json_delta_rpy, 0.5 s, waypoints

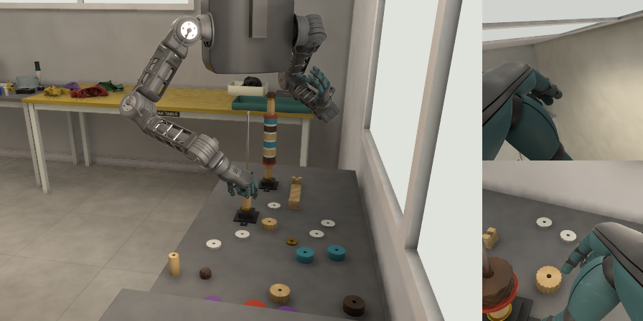R 386 -141 130, -33 23 -92, 58 82 0, 40, tips 15 8 125, 15 83 126, 7 44 74, -10 40 65. L 207 153 492, -18 -76 63, -96 -2 -29, 96, tips 15 12 123, 21 -106 124, 4 -106 125, -13 -107 122. Base. Camera 1545 -536 695, -89 30 -34, 31 95 1

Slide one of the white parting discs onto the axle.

{"right": {"position": {"x": 57.5, "y": -43.5, "z": -80.9}, "rotation": {"roll": 0.0, "pitch": -0.9, "yaw": -27.1}, "grip": 0.39, "thumb": {"thumb_x": 0.0, "thumb_y": 2.5, "thumb_z": 0.0}, "index": {"index_x": 0.0, "index_y": -0.1, "index_z": -0.2}, "middle": {"middle_x": 0.0, "middle_y": 0.0, "middle_z": 0.5}, "ring": {"ring_x": 0.0, "ring_y": 0.0, "ring_z": 0.5}}, "left": {"position": {"x": -0.3, "y": 0.2, "z": 0.0}}}
